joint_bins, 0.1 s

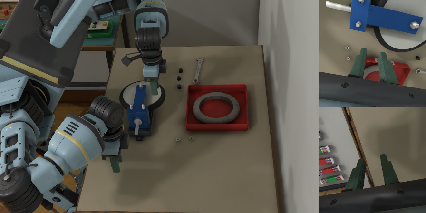R joints 139 79 -90 133 -76 99 -123, 359 -340 168, 0 0 -100, 1 100 0, 30. L joints 133 15 -88 102 -78 93 -93, 438 4 168, -1 0 -100, 2 100 0, 24. Torso joints 340. Base. Camera 679 -1379 1322, -12 74 -66, 99 9 -9

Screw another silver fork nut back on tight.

128 128 128 128 128 128 128 69 129 116 124 108 128 128 165 56 128 128 128 128
